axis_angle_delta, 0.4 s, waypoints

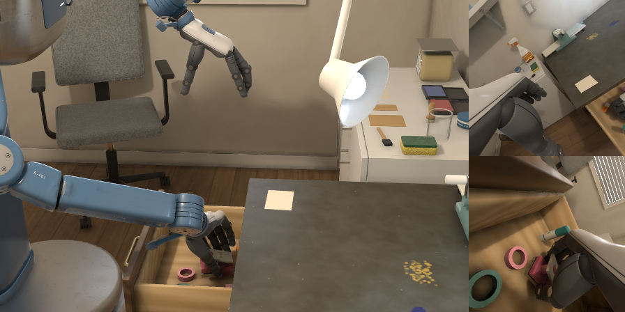R 625 -284 604, 38 9 -92, -23 97 0, 46, tips 21 33 176, 30 100 178, 6 100 177, -17 97 173, -40 99 155. L 602 -20 996, 0 0 -100, -100 0 0, 136, tips 21 16 175, 30 -149 177, 6 -149 178, -18 -150 173, -40 -147 146. Camera 829 -1718 1637, -9 89 -44, 100 9 -2

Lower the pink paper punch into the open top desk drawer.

right position: -0.1 -0.1 -0.5; rotation: -0.11 0.86 -0.50 0.2; gripper: 4.8; thumb: 0.0 -0.1 0.0; index: 0.0 0.1 0.0; middle: 0.0 0.1 0.0; ring: 0.0 0.1 0.0; little: 0.0 0.1 0.0
left position: 0.0 0.0 0.0
